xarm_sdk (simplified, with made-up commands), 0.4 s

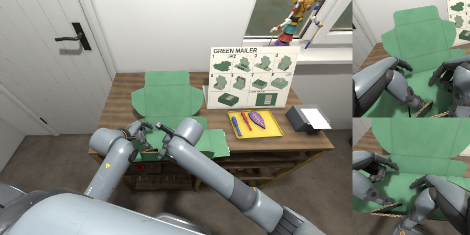R 395 146 815, -39 42 -82, 91 3 -42, 64, tips 17 -10 122, 28 97 126, 6 44 75, -13 40 66. L 416 220 834, 16 -44 -89, -92 -40 2, 57, tips 21 3 124, 28 -98 125, 6 -44 75, -13 -40 67. Base. Head 15 52. Camera 121 19 1404, 60 16 -79, 26 -97 0
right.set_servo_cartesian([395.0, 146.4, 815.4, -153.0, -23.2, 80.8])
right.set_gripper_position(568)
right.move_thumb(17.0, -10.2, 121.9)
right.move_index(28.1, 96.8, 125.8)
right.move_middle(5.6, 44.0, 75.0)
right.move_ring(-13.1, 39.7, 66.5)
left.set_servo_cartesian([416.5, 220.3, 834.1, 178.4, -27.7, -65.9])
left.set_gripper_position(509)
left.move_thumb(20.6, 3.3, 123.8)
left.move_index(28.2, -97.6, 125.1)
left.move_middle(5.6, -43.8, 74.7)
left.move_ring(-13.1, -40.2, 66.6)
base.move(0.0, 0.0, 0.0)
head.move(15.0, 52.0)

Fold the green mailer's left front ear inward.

right.set_servo_cartesian([392.2, 145.0, 804.8, -151.1, -22.0, 80.0])
right.set_gripper_position(527)
right.move_thumb(18.0, -8.2, 121.9)
right.move_index(27.2, 91.8, 126.6)
right.move_middle(5.6, 44.0, 75.1)
right.move_ring(-13.3, 40.2, 66.7)
left.set_servo_cartesian([411.9, 235.3, 832.3, 177.9, -30.2, -65.7])
left.set_gripper_position(542)
left.move_thumb(17.0, 7.2, 123.1)
left.move_index(28.4, -98.2, 125.0)
left.move_middle(5.6, -43.8, 74.8)
left.move_ring(-13.2, -40.2, 66.7)
base.move(-0.1, 0.0, 0.0)
